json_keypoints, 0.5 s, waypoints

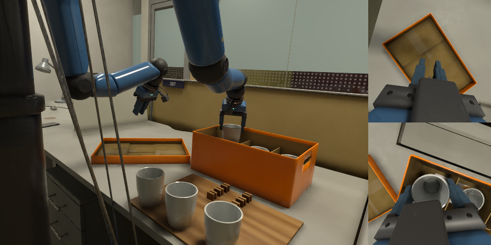R 670 -19 162, 32 19 -93, 50 -87 0, 79. L 419 308 206, -5 50 -87, 99 11 0, 22. Base. Camera -203 -524 387, 73 65 -21, 68 -74 5
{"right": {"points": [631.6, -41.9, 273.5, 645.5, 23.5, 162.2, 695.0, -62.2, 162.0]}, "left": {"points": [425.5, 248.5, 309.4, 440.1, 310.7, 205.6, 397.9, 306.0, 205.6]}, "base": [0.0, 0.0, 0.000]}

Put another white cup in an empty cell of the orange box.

{"right": {"points": [631.2, -42.2, 205.5, 647.8, 19.0, 94.2, 692.3, -58.2, 94.1]}, "left": {"points": [425.5, 248.7, 309.5, 440.0, 310.9, 205.7, 397.8, 306.2, 205.6]}, "base": [-0.1, 0.0, 0.000]}
